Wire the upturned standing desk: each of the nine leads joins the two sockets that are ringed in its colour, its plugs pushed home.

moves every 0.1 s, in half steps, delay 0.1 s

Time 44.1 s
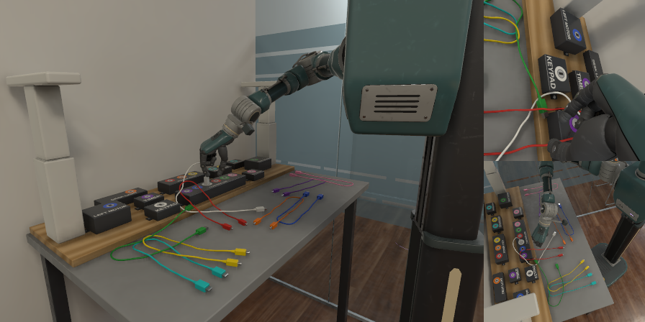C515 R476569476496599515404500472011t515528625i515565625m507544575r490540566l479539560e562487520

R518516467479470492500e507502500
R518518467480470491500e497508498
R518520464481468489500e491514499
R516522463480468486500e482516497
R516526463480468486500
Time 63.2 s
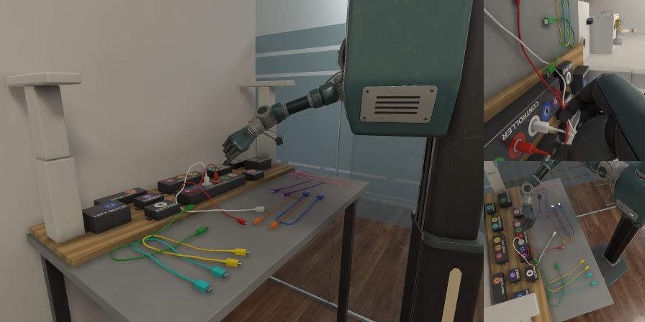C515 R485569517438576518473500404013t514526625i515568625m506542570r490540563l478540556e594502517

R529512462493482464500r500500502l500500502
R527512461495482462500m500501501r500500502
R529512459496482463500m500501501
R527512461496482463500m500501501l501499501
R529514459496482463500m500501501
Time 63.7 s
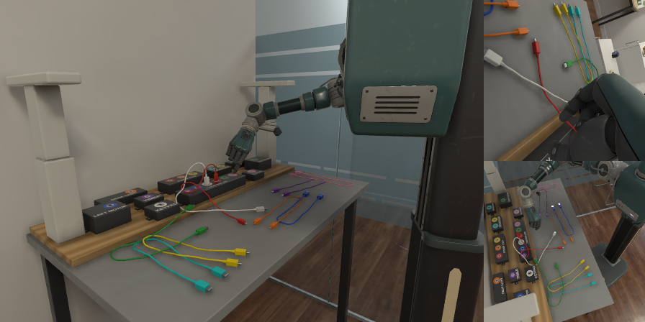C515 R493573507464593504490501401014t514526625i515568625m506542573r490540566l478540559e588508517

R527514458498482464500m500501501
R527514458501482464500m500501501
R527514458502482462500
R527514458503482463500
R527514458503482463500
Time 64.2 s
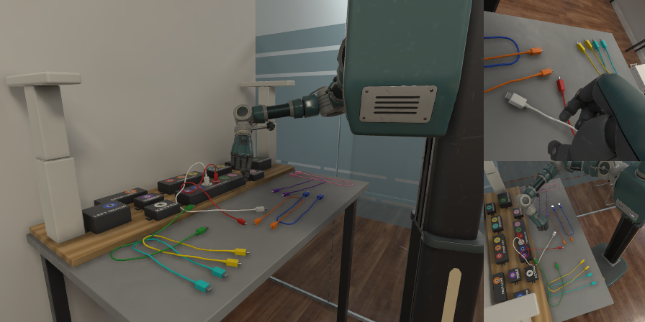C515 R501577498492600500505501400014t514526625i515568625m506543574r490540566l479539560e578516516

R527514458504482466500
R525516461504484469500
R519528469504488476500
R514542480504492483500
R510544490
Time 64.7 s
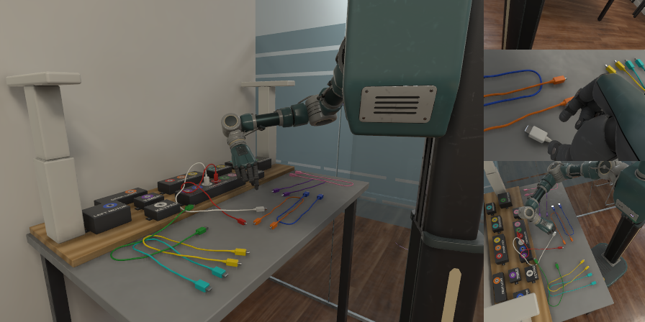C515 R509582488523597505521500402014t514526625i515568625m506544574r490540566l479539560e568523513

R503538495501498498500
R502522497
hold
R501500498500500500500
hold
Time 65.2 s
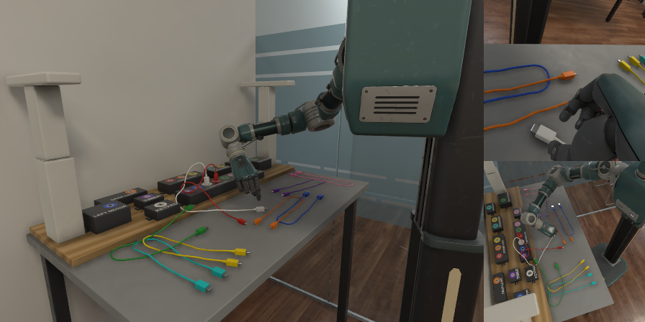C515 R510590487526596507523500403014t514526625i515568625m506544574r490540566l479539560e566527511

hold
R501510496503502485500
R498524492507504469500
R495530489509504462500
R496530492509504462500e435516474
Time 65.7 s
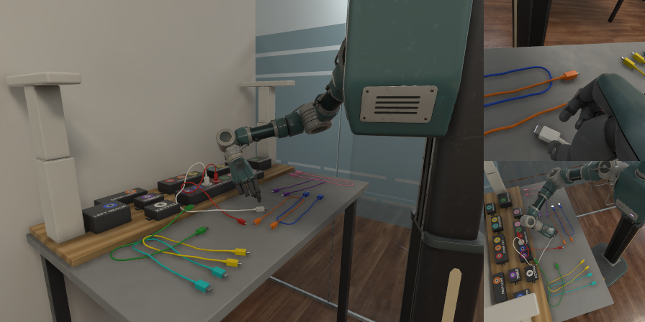C515 R510593486537593508522500402014t514526625i515568625m506544574r490540566l479539560e561530509

R499528494509504462500e433502478
R499528494510504465500e431500476
R499528497506502477500e450504477
R501524498
R502514497
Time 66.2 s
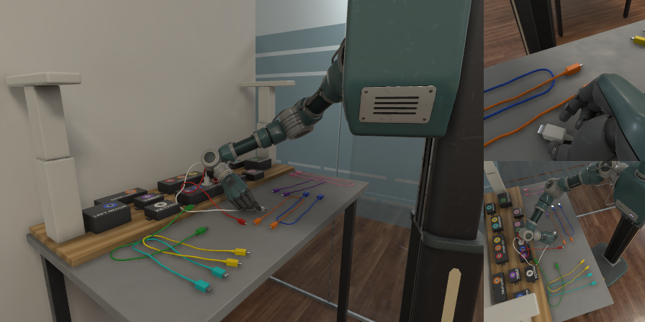C515 R510600486563576512519500402014t514526625i515568625m506544574r490540566l479539560e545532502

R502506497
hold
Rt499499500
Rt499503500i500498500
Rt499505500i500496500
hold
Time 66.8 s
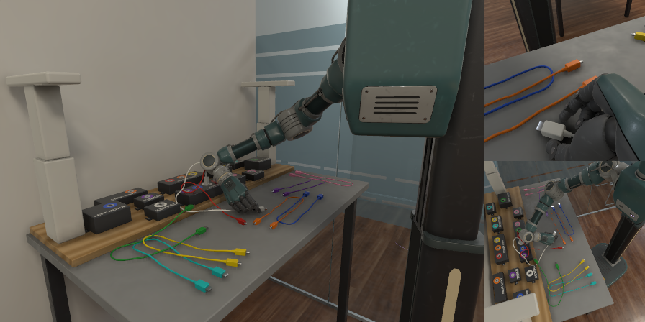C515 R510602486564576512519500402014t517527625i516568625m506544574r490540566l479539560e544533502

Rt498506500i499495500
Rt498505500i500495500
Rt498506500i500494500
Rt498506500i500494500
Rt499504499i500496499
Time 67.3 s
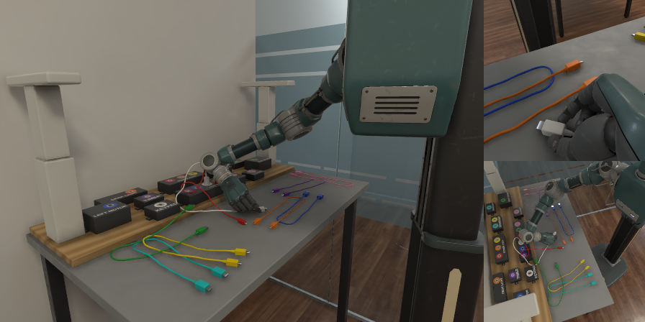C515 R510602486564576512519500402005t517533625i516563626m506544574r490540566l479539560e544533502

Rt499509496i501490496m500500499r500501499l500500499
Rt500515494i502485494m500500497r500500497l500500497
R503500499t500517493i503484494l501500497
R501486498t500517494m500500497r500500497
R501466498501502503500i502485495m500500497r500500497l501501497
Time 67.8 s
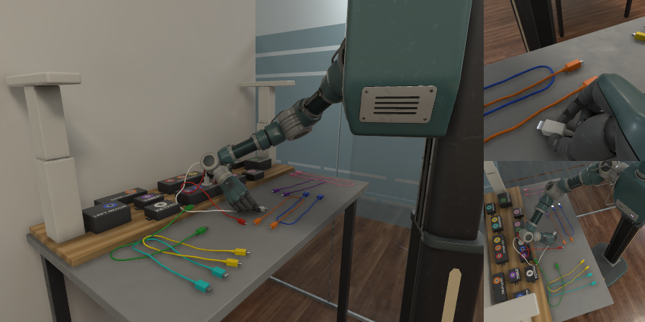C515 R510602486564576512519500402003t517535624i516561625m506544572r490540563l479539557e544533502

R497448498501504503500t500511497i501489497m500500497r500500497e513468524
R493442495499506504500t500507498i500493498m500500497r500500497l500500498e511460527
R483454496499514509500m500500497r500500497l500500498
R477474494499524516500m500500497r500501498
R472484495498530520500m500500497l500501499
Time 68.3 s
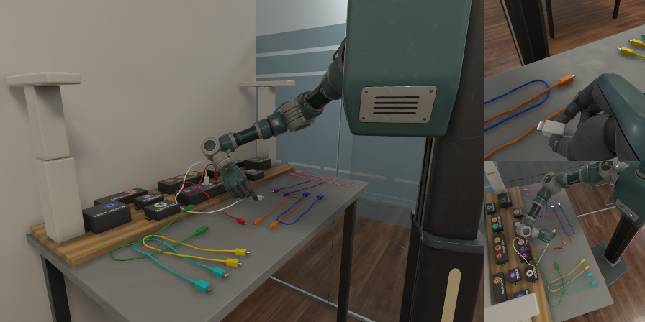C515 R507590485560580507511500401004t516534624i515562625m507544567r491540559l479540553e547526507

R469488496500532522500
R466488493501534523500t501508498r499502499l500501499
R465488490503536524500
R467486492504536522500
R469488493506534523500
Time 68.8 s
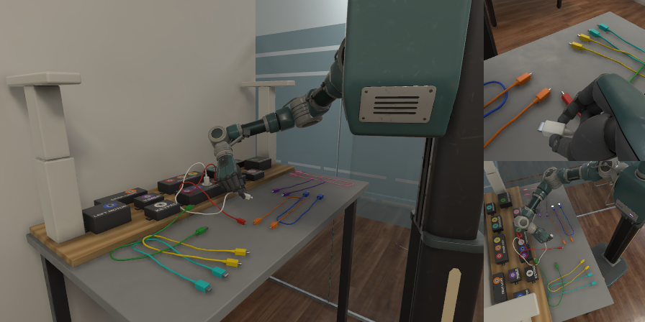C515 R498588483543590492481500402004t516534625i515562625m507544564r490542557l479541552e555523511

R467488492507534525500
R467488492508534523500i501492498
R465488490510534521500i501493498
R465488490511534520500
R466488489512534521500
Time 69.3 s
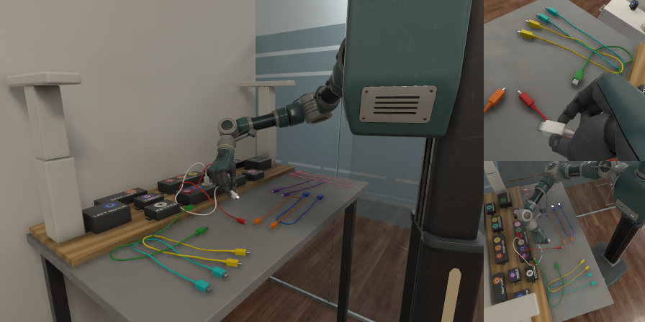C515 R488585482521597489452501412004t516534625i515562625m507544564r490542557l479541552e565520514

R466488489515534520500
R466488489515534520500i501492498
R465488488516534519500
R465490488517534517500
R465488488517536517500
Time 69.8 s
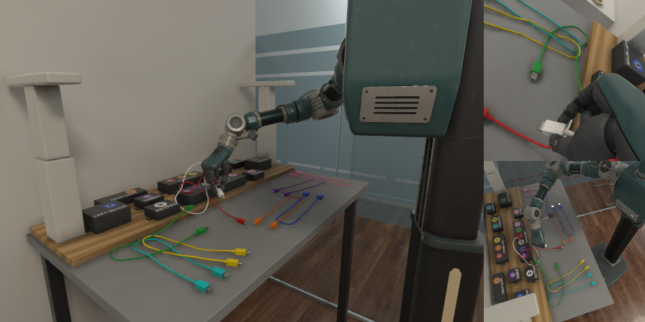C515 R479582480504600497429501429004t516534625i515562626m507544564r490542557l479541552e570518515

R466488486517536514500
R464488485520534514500
R461488485521534512500
R461490485521534512500
R463490487522536510500m500501500
